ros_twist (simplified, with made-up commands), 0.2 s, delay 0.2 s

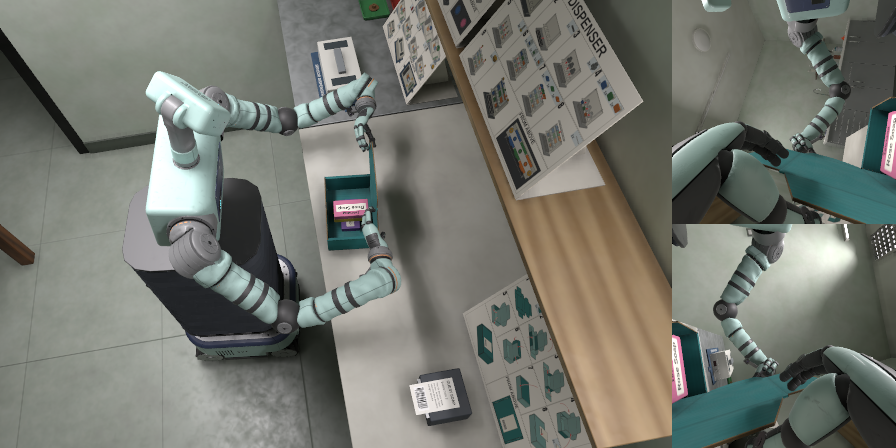R 539 -108 196, 30 77 -57, -43 64 63, 63, tips 13 1 105, 18 77 105, 3 76 105. L 540 164 196, 30 -77 -57, 43 64 -64, 60, tips 13 -3 105, 17 -76 106, 4 -76 105. Base. Camera 449 -852 1526, -2 49 -87, 100 -5 -4

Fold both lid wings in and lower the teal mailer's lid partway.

right_twist: {linear: {x: -0.005, y: 0.006, z: -0.006}, angular: {x: -0.22, y: 0.83, z: -0.25}}
right_gripper: {position: 0.044}
right_thumb: {thumb_x: -0.001, thumb_y: 0.076, thumb_z: 0.007}
right_index: {index_x: 0.000, index_y: -0.048, index_z: 0.003}
right_middle: {middle_x: -0.004, middle_y: -0.031, middle_z: 0.000}
left_twist: {linear: {x: -0.009, y: -0.004, z: -0.003}, angular: {x: 0.24, y: 0.81, z: 0.26}}
left_gripper: {position: 0.061}
left_thumb: {thumb_x: 0.000, thumb_y: 0.000, thumb_z: 0.000}
left_index: {index_x: 0.000, index_y: 0.000, index_z: 0.000}
left_middle: {middle_x: 0.000, middle_y: 0.000, middle_z: 0.000}
cmd_vel: {linear: {x: 0.000, y: 0.000}, angular: {z: 0.00}}
